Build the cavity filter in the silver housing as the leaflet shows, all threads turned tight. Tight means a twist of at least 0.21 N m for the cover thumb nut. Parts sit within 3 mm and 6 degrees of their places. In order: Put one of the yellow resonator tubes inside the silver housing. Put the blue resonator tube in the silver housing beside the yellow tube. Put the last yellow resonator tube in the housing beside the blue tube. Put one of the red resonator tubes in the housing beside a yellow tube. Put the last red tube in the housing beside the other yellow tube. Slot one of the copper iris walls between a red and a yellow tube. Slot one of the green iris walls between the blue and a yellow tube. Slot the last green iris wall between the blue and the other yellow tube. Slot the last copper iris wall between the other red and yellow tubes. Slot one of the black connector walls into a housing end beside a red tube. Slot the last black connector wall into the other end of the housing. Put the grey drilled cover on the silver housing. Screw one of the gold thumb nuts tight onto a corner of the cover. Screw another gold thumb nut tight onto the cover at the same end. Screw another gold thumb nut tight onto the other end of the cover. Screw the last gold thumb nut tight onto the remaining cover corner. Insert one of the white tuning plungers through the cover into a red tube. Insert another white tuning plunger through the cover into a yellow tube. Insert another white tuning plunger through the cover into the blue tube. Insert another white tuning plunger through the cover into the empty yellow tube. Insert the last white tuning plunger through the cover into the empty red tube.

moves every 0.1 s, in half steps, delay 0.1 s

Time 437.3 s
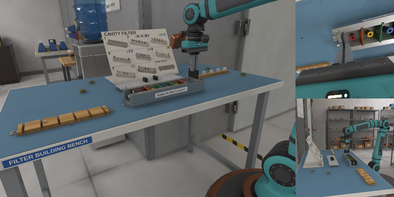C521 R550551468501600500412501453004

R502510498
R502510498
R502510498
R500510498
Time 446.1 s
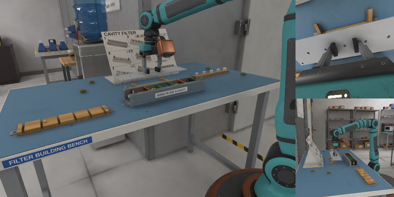C521 R505554486500600501588500547071

R545478377498500500500
R543486380
R539494392
R534502409
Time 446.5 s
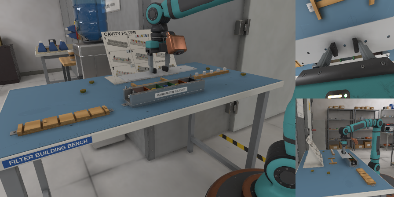C521 R513549464500600500588500547071

R524510435
R514518461
R507516483
R503508493
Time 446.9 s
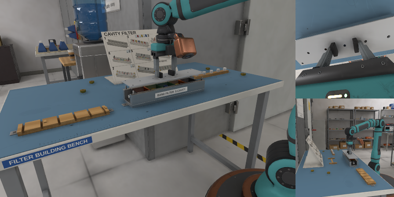C521 R517552451500600500588500547071

hold
hold
hold
R502498500
R502502500
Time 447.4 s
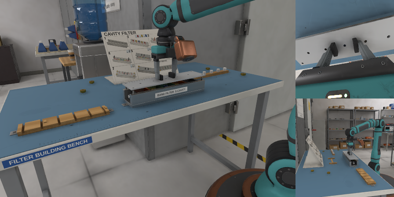C521 R517553451500600500588500547071

R502504500
R502506498
R502506498
R502508498
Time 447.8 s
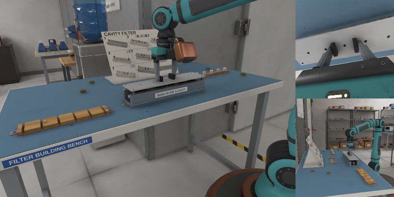C521 R517555451500600500588500547071

R502506498
R502506498
R502506500
R502506500
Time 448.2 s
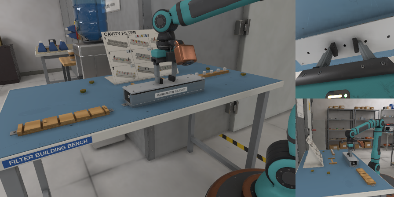C521 R517557451500600500588500547071

R502504500
R502500498
hold
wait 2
R502500500500500500510
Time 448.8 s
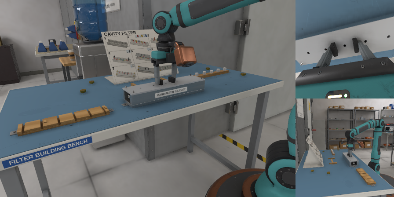C521 R517558451500600500588500547071

hold
hold
hold
R502496498
R502480498
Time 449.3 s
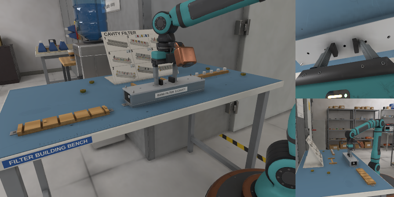C521 R517559451500600499588500547081

R500460498
R490430504
R471410511
R439416524
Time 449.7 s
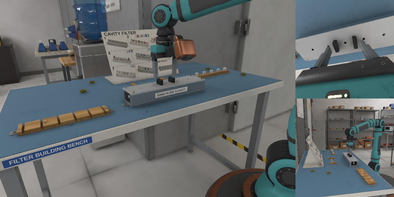C521 R516550451500600500588500547081

R410440535500498500460
R387474542500496500460
R380498546500494500464
R378514548500492500500
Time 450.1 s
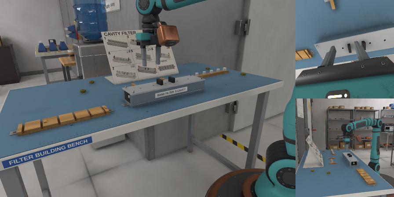C521 R500541458500600499587500549043

R380522550
R385526551502494502500
R387526555502494502500
R388526559500492502500
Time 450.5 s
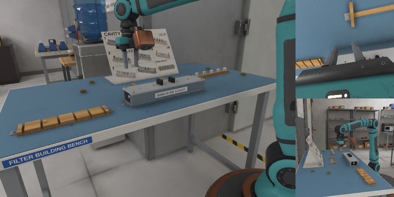C521 R478545467501600500585500552039

R389526564500492502500
R391528568500492502500
R396526571502494502500
R399526575502494502500
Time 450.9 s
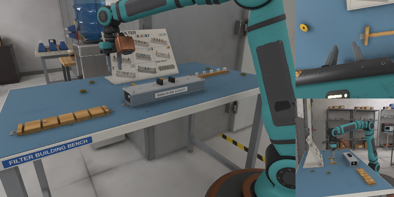C521 R457550479500600499583500556039

R401526579500494500500
R404526580500492500500
R406526582
R407526580502494502500
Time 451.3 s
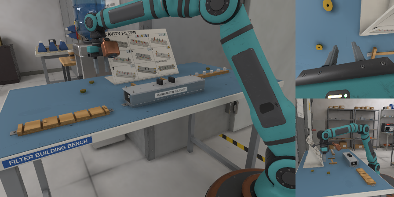C521 R439556493501600499580500560039

R413526577502494502500
R427528564502492502500
R445532549500492502500
R468530529
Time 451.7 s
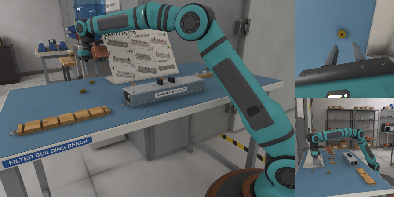C521 R424561507501600500578500563039

R486526514500496502500
R496514503
hold
hold
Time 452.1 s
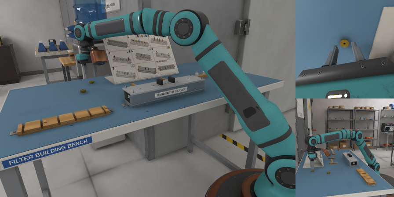C521 R421566510500600500576500565039

hold
R502506498
R502516498
R502526498
R502528500
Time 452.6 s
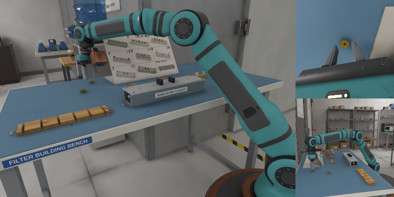C521 R421567510500600500576500565039

R504522499
R502514500
R502504498
R502500498
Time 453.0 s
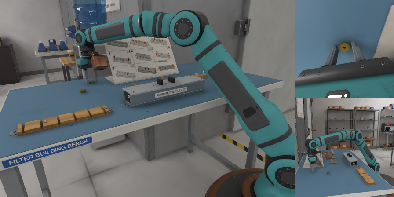C521 R421572510500600500576500565039

hold
R502496498500500500460
hold
hold
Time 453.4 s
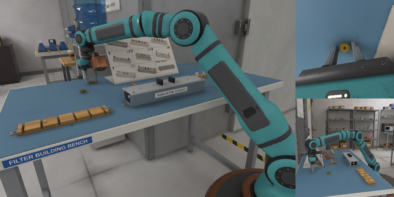C521 R421573510500600500576500565029

hold
R504488497
R505470495
R519450479
R537434454
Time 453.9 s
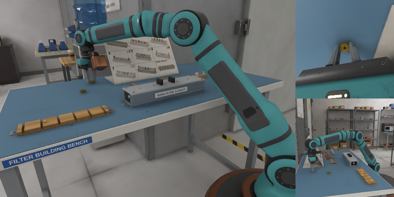C521 R421571509500600500576500565026

R559434426
R574444407
R581460400
R584472395
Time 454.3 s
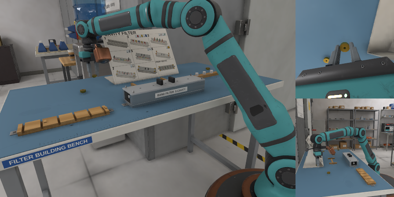C521 R429561498500600500576500565026

R584476393
R584478391
R584478393
R584478391
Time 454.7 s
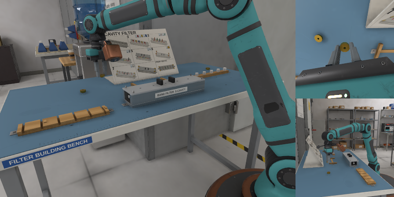C521 R444557479500600500576500565026

R586478393
R586478393
R584480395
R581480398
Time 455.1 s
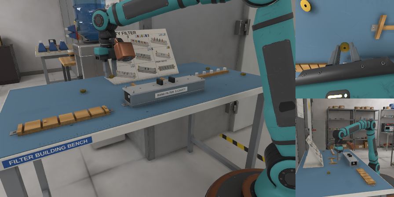C521 R459553460500600500576500565026

R574486407
R562496419
R545508442
R527518465
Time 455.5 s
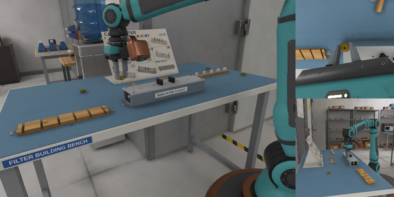C521 R473551443500600500576500565026

R514518486
hold
hold
R502496498
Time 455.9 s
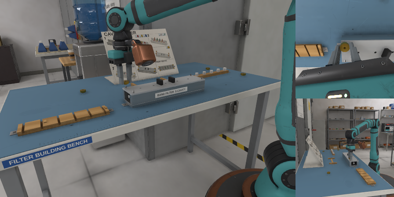C521 R476555439500600500576500565026

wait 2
R502500500
R502502500
R502506500
R502508498
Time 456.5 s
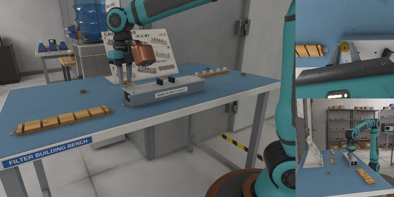C521 R476555439500600500576500565026

R502508498
R502508498
R502506500
hold
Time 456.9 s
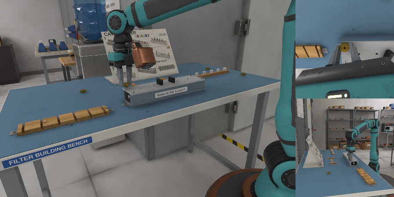C521 R476557439500600500576500565026

hold
R502500500502544500500
R502500500502588500500
R502500500500618500500
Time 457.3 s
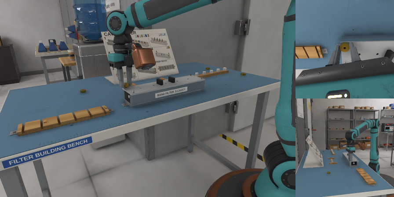C521 R476557439500600500580500560026

R502500500500624500500
R502500500500624500500
R502500500500626500500
R502500500500626500500
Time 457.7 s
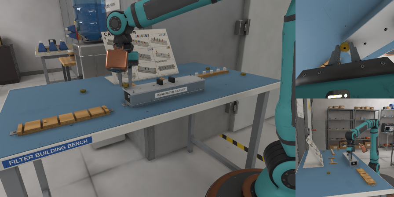C521 R476557439500600500599500489026

R502500500500626500500
R502500500500624500500
R502500500500624500500
R502500500500626500500
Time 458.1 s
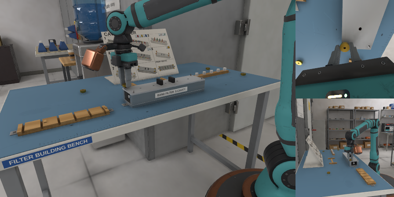C521 R476557439500600500563500422026

R502500500500626500500
R502500500500626500500
R502500500500626500500
R502500500500626500500
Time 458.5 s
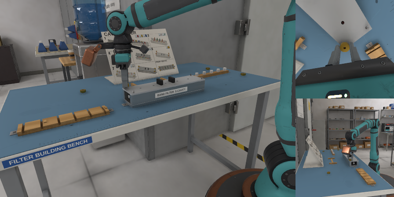C521 R476557439500600500489500401026

R502500500500626500500
R502500500500626500500
R502500500500626500500
R502500500500624500500
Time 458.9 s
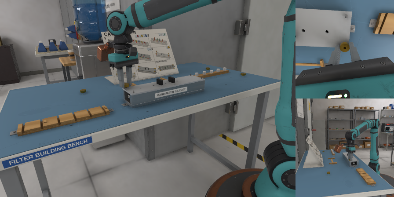C521 R476557439500600500422500438026

R502500500500624500500
R502500500500626500500
R502500500500626500500
R502500500500626500500
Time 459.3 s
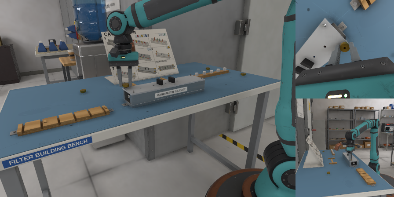C521 R476558439500600500401500511026

R502500500500626500500
R502500500500626500500
R502500500500626500500
R502500500500624500500
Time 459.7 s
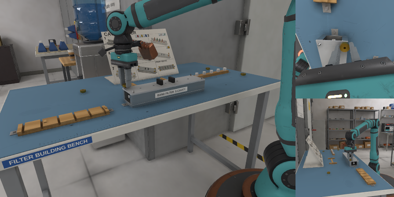C521 R476558439500600500438500578026

R502500500500618500500
R502500500500582500500
hold
R502500500500512500500
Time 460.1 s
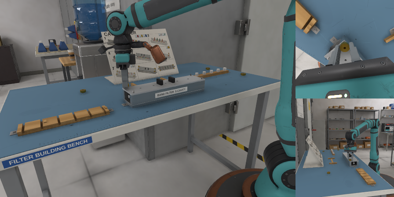C521 R476558439500600500503500600026

hold
hold
R502498498
hold
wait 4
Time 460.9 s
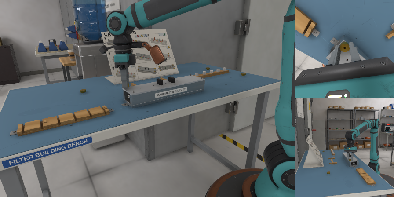C521 R476558439500600500508500600026

hold
hold
R502496498500500500510
R502498498500500500509
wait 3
